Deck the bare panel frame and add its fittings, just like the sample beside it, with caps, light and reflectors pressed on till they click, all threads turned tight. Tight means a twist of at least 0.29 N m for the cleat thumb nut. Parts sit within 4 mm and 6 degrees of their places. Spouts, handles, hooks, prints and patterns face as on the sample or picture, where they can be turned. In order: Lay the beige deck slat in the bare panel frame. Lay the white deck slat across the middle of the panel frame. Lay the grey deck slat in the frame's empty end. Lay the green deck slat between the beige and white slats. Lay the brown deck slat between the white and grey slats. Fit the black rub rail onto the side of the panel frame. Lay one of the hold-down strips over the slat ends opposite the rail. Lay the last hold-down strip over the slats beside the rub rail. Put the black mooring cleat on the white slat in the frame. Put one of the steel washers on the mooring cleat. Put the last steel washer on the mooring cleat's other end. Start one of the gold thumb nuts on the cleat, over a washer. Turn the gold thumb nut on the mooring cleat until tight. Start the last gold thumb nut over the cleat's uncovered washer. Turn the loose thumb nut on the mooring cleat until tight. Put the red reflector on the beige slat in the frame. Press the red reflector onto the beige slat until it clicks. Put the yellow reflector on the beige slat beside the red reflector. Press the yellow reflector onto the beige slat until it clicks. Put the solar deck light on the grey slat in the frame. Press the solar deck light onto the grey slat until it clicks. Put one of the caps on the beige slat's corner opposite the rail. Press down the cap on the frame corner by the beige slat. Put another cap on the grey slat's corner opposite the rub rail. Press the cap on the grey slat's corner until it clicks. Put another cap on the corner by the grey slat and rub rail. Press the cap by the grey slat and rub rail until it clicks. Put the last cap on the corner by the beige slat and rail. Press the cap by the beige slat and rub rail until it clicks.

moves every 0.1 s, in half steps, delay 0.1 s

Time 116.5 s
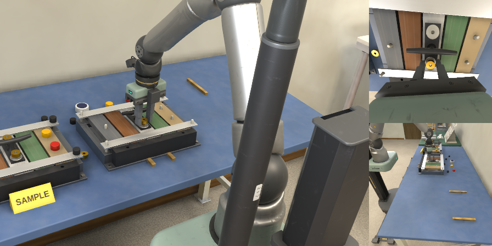C531 R491684551500600501560500580029e537566499

R500500500500396500500
R500502500500396500500
R500502500500396500500
R500500500500396500500
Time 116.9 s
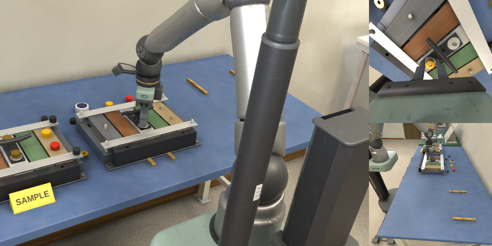C531 R491684551499600500485500599029e543568503

R500498500500396500500e533512523
R500500500500396500500
R501500502500398500500
R500500500500398500500
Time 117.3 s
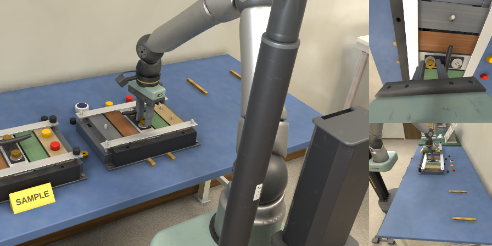C531 R491683551499600499419500559029e549571508

R500500500500396500500
R500502500500396500500
R500502500500396500500
R500500500500404500500
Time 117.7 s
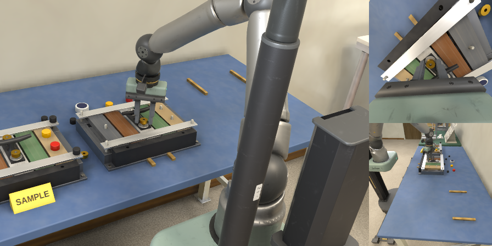C531 R491684551500600499401500484029e556575513

R500500500500440500500e523516515
R500500500
hold
R500500500500500500481
